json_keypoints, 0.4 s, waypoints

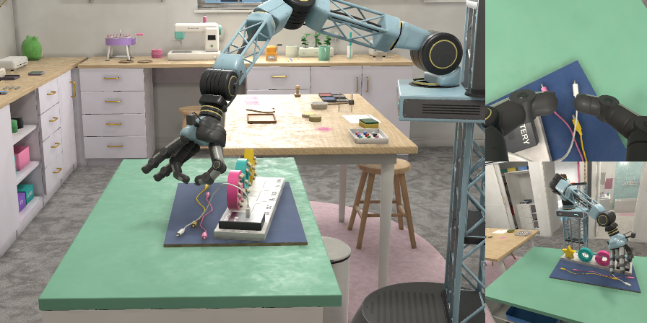R 695 708 947, 16 54 -83, 95 -30 -1, 17, tips 0 -21 158, 30 124 157, 0 19 160, -30 125 157. Camera 237 2385 1445, 18 -95 -25, -98 -19 -1
{"arm": {"points": [676.3, 643.5, 1046.6, 677.6, 713.2, 947.3, 712.4, 702.3, 946.8], "thumb": [0.0, -21.2, 157.6], "index": [30.3, 124.5, 156.9], "middle": [0.0, 18.6, 159.9], "ring": [-30.3, 124.9, 156.8]}}

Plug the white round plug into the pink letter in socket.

{"arm": {"points": [726.0, 634.7, 972.1, 711.9, 710.7, 878.5, 748.8, 710.5, 880.1], "thumb": [0.0, -21.7, 157.7], "index": [30.3, 124.8, 156.6], "middle": [0.0, 18.9, 160.0], "ring": [-30.3, 124.6, 156.4]}}
